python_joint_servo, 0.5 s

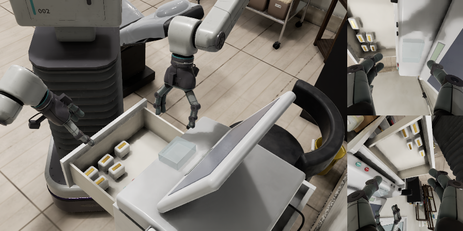R joints 77 29 -80 90 -83 69 33, 471 62 960, -15 50 -85, -92 -37 -6, 100, tips 0 -59 146, 12 58 147, -12 58 147. L joints -18 110 17 120 -88 55 84, 480 325 1013, 36 -8 -93, 68 70 20, 94, tips 0 57 146, 12 -55 147, -12 -55 147. Torso joints 273. Camera 1142 204 1724, -68 12 -73, 10 99 7
right.servo_j([1.343, 0.500, -1.404, 1.572, -1.443, 1.205, 0.568])
right.gripper.move(0.100)
right.move_thumb(0.000, -0.059, 0.146)
right.move_index(0.012, 0.058, 0.147)
right.move_middle(-0.012, 0.058, 0.147)
left.servo_j([-0.320, 1.916, 0.299, 2.092, -1.539, 0.956, 1.461])
left.gripper.move(0.094)
left.move_thumb(0.000, 0.057, 0.146)
left.move_index(0.012, -0.055, 0.147)
left.move_middle(-0.012, -0.055, 0.147)
torso.move(0.273)

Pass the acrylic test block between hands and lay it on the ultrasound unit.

right.servo_j([1.344, 0.498, -1.404, 1.570, -1.443, 1.206, 0.568])
left.servo_j([-0.211, 1.868, 0.295, 2.156, -1.527, 1.063, 1.485])
left.gripper.move(0.095)
